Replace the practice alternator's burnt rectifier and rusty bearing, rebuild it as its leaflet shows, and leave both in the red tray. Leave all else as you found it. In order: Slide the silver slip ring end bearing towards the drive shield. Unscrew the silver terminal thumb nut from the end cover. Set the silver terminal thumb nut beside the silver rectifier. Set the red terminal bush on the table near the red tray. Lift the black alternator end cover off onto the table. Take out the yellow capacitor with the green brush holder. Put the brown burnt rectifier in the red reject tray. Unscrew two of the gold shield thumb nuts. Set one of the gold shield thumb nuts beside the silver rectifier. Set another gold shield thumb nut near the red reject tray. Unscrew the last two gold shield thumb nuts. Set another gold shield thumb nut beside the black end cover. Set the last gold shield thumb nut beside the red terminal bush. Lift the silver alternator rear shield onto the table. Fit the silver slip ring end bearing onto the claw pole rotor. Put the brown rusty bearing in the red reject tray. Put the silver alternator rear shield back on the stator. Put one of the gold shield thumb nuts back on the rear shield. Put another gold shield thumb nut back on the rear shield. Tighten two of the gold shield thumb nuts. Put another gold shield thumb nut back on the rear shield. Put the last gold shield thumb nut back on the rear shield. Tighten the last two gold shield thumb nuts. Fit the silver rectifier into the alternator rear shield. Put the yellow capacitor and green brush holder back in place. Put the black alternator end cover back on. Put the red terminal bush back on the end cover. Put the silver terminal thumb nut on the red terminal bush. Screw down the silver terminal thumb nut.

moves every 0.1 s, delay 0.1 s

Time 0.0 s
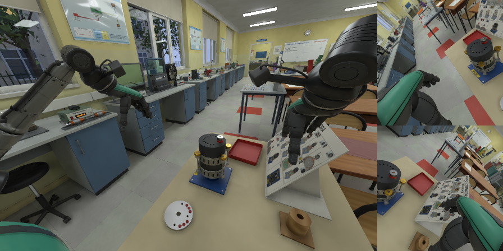C525 R558552319500600499547501588096t515488623i521606624m504606625r487607622l472604602e604529240 L453544357500600501453501412096t515512623i521394624m504394625r487393622l472396602e390549293 E528518

hold
E510506
E534522
E568543
E600564
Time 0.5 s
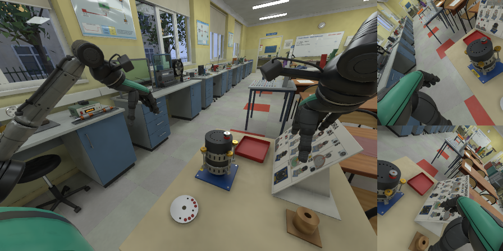C527 R565551315500600499553501585096t515488623i521606624m504606625r487607622l472604602e605528232 L463543360500600500447501416096t515512623i521394624m504394625r487393622l472396602e396548301 E533521

E621577
E626581
E614573
E587555
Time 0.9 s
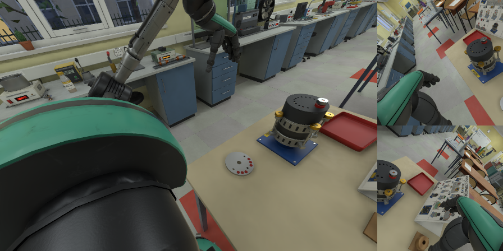C543 R600545274500600499587501549096t515488623i521606624m504606625r487607622l472604602e596522182 L532537363501600500413501452096t515512623i521394624m504394625r487393622l472396602e445541343 E561539

E551532
hold
hold
hold
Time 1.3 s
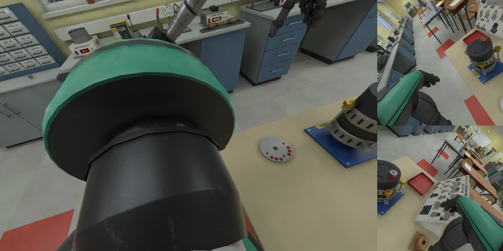C549 R608543251499600500596501527096t515488623i521606624m504606625r487607622l472604602e583520163 L563534353501600500404501473096t515512623i521394624m504394625r487393622l472396602e474539354 E575548

hold
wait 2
R500498500 L500498500
R499492500e498492499 L499492500e499494500
R498483499e495482499 L498484499e497485499
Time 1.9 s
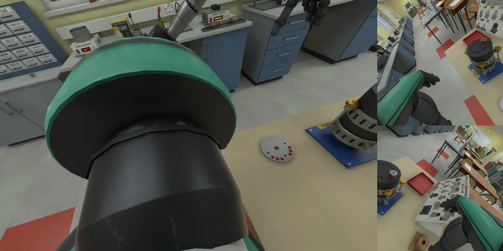C549 R608542251499600500596501526096t515488623i521606624m504606625r487607622l472604602e582520162 L564534353501600500404500474096t515512623i521394624m504394625r487393622l472396602e474538355 E575548

R498476499500500499500e493474498 L498476499500500499500e493472498
R498472499e492471499 L498471499e494468499
R499476499e494475500 L499475499e502478499
R501478500e494477500 L501478500e506485499
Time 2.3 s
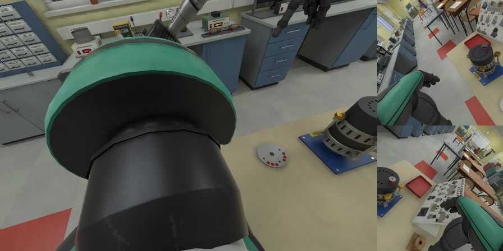C549 R612540251500600500596500526096t515488623i521606624m504606625r487607622l472604602e584519163 L567532353501600500404501474096t515512623i521394624m504394625r487393622l472396602e476537355 E575548

R502480501e494476499 L503480501e506485499
R502482501e495477499 L502482501e505485499
R501485500e496480499 L501485500e503486499
R500490500e497484498 L501490500e499486499
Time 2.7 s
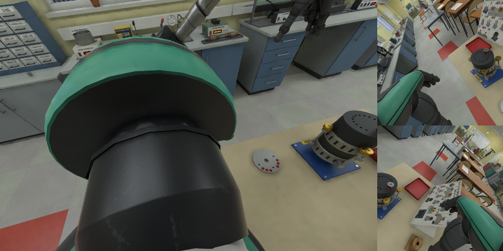C549 R615542252500600499596500526096t515488623i521606624m504606625r487607622l472604602e584518164 L570534354501600500403501474096t515512623i521394624m504394625r487393622l472396602e482540356 E575548

R500497500 L501497500
R500501499500500501500
L500501500500500501500
hold
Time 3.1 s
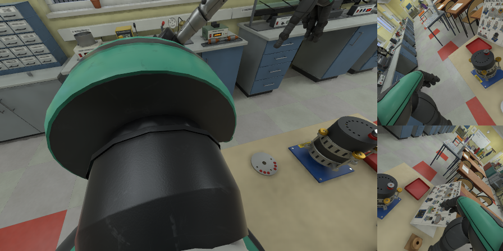C549 R616544253499600499596501526096t515488623i521606624m504606625r487607622l472604602e585518164 L572536355501600500403501474096t515512623i521394624m504394625r487393622l472396602e482540356 E575548

hold
R499499500
B498502497
R500499500 B496504494
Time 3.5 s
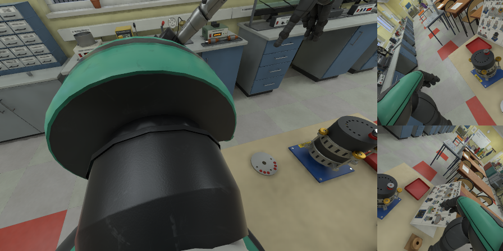C549 R616544253499600499596501526096t515488623i521606624m504606625r487607622l472604602e585518164 L572535355500600500403500474096t515512623i521394624m504394625r487393622l472396602e483540356 E575548

B494506491
B492508488
B489510485
B487512482
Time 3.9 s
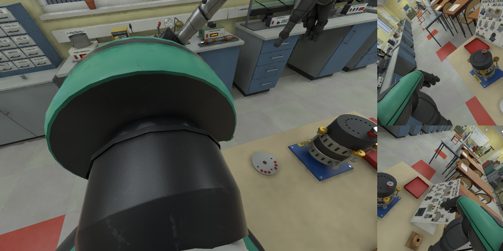C549 R616544253499600499596501526096t515488623i521606624m504606625r487607622l472604602e585518164 L572536355500600500403500474096t515512623i521394624m504394625r487393622l472396602e483540355 E575548

B485514479
B483516476
B481517473
B480520470
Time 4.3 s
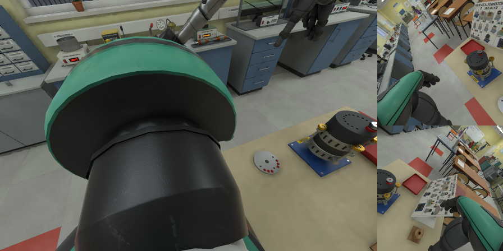C549 R616544253499600500596501526096t515488623i521606624m504606625r487607622l472604602e586518164 L572535355500600500403500474096t515512623i521394624m504394625r487393622l472396602e483540355 E575548

B478522467
B476523465
B474525463
B472527460
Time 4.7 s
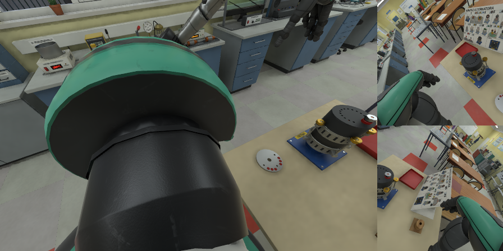C549 R616544253499600499596501526096t515488623i521606624m504606625r487607622l472604602e587517164 L572536355500600500403500474096t515512623i521394624m504394625r487393622l472396602e483540355 E575548

B471529457
B470530455
B468531454
B467532452
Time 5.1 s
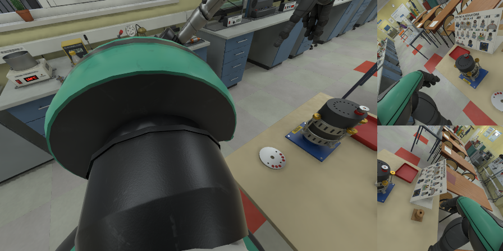C549 R616544253499600500596501526096t515488623i521606624m504606625r487607622l472604602e588518164 L572535355500600500403500474096t515512623i521394624m504394625r487393622l472396602e483540355 E575548

B466534450
B465535448
B464536447
B464537446
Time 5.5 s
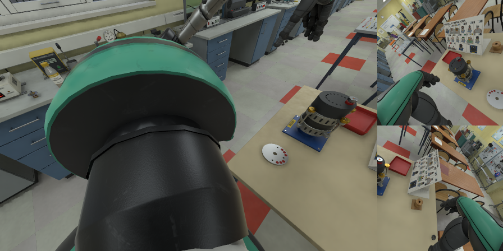C549 R616544253499600500596501526096t515488623i521606624m504606625r487607622l472604602e588518165 L572535355500600500403500474096t515512623i521394624m504394625r487393622l472396602e483540354 E575548

B463537445
B462538444
B462539443
B462539443
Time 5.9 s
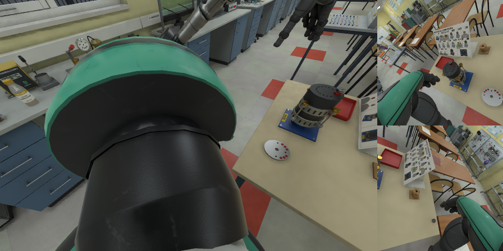C548 R616544253499600500596501526096t515488623i521606624m504606625r487607622l472604602e588518165 L572535355500600500403500474096t515512623i521394624m504394625r487393622l472396602e483540354 E575548

B461539443
B461539442
B462539442
B462539443
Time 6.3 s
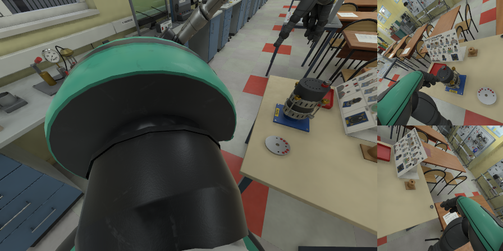C549 R616544253499600500596501526096t515488623i521606624m504606625r487607622l472604602e589518164 L572535355501600500403500474096t515512623i521394624m504394625r487393622l472396602e483540354 E575548

B461539443
B461539443
B462538444
B463537445
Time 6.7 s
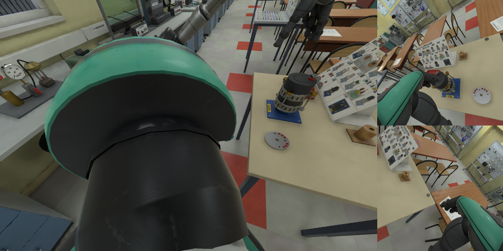C549 R616544253499600500596501526096t515488623i521606624m504606625r487607622l472604602e589518164 L572535355500600500403500474096t515512623i521394624m504394625r487393622l472396602e483540354 E575548

B464536446
B465536448
B466535449
B466534450
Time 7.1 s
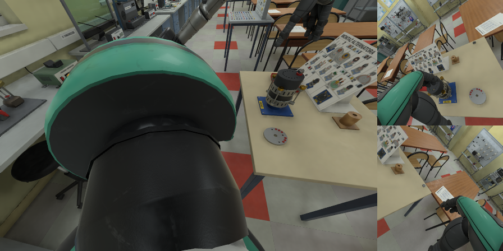C548 R616544253499600500596501526096t515488623i521606624m504606625r487607622l472604602e588518164 L572535355500600500403500474096t515512623i521394624m504394625r487393622l472396602e483540354 E575548

B467532452
B469531454
B470530456
B471528458
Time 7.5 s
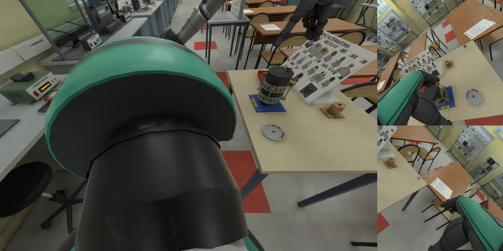C549 R616543253499600500596501526096t515488623i521606624m504606625r487607622l472604602e588518164 L572535355501600500403501474096t515512623i521394624m504394625r487393622l472396602e483540355 E575548

B473526460
B475525463
B476523466
B478521468
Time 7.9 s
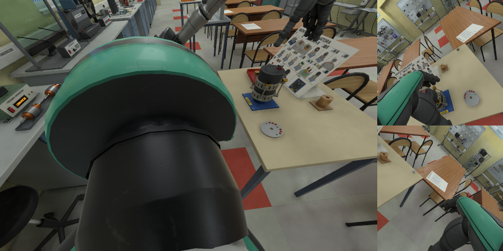C549 R616544253499600500596501526096t515488623i521606624m504606625r487607622l472604602e587517164 L572535355501600500403500474096t515512623i521394624m504394625r487393622l472396602e483540355 E575548

B480520470
B481518473
B483516476
B486514479
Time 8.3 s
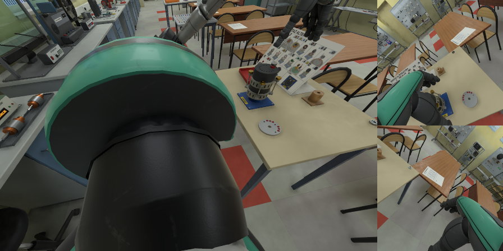C549 R616544253499600499596501526096t515488623i521606624m504606625r487607622l472604602e586517164 L572535355500600500403500474096t515512623i521394624m504394625r487393622l472396602e483540355 E575548

B488511482
B489509486
B492508489
B494506492
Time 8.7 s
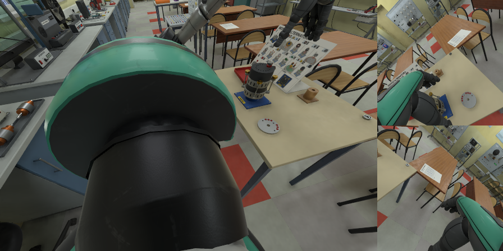C549 R616544253499600499596501526096t515488623i521606624m504606625r487607622l472604602e585517164 L572535355500600500403500474096t515512623i521394624m504394625r487393622l472396602e483540355 E575548

B496503495
hold
B501503499
B502508500
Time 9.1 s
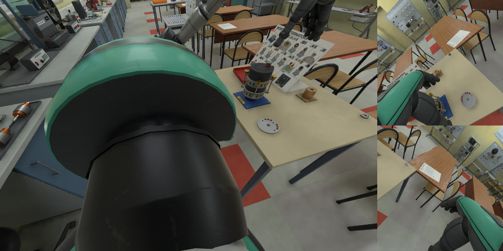C549 R616544253499600499596501526096t515488623i521606624m504606625r487607622l472604602e585517163 L572535355501600500403501474096t515512623i521394624m504394625r487393622l472396602e483540355 E575548

B503514500
B504520500
B506526500
B507532501
